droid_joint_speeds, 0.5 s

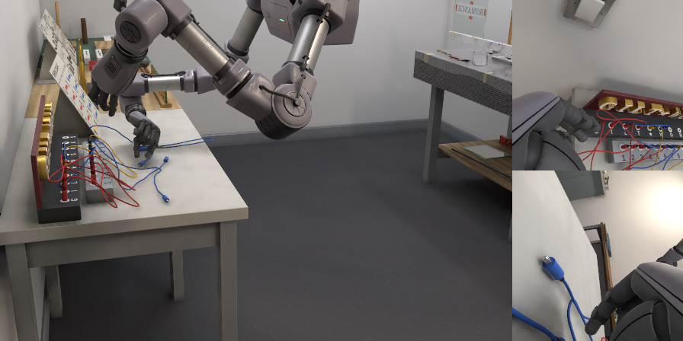R joints 12 26 75 91 -102 -145, 421 -257 39, 36 63 -68, -69 68 26, 9, tips 15 29 124, 22 64 126, 5 43 74, -11 40 66, -27 37 60. L joints 29 38 112 84 -100 69, 498 250 369, -33 -83 -46, -84 3 55, 96, tips 15 12 123, 26 -105 124, 5 -106 125, -16 -106 122, -40 -102 103. Torso joints 586. Base. Camera 580 1627 648, -25 -91 -34, -96 26 0

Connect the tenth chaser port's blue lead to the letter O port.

[0.05, -0.06, -0.17, -0.10, -0.01, -0.15, 0.90, 0.000, 0.000, 0.000, 0.000, 0.000, 0.000, 0.000, 0.000, 0.000, 0.000, 0.000, 0.000, 0.000, 0.000, 0.000, 0.00, 0.00, 0.00, 0.00, 0.00, 0.00, 0.00, 0.000, 0.000, 0.000, 0.000, 0.000, 0.000, 0.000, 0.000, 0.000, 0.000, 0.000, 0.000, 0.000, 0.000, 0.000, 0.000, 0.000, 0.000, 0.000]
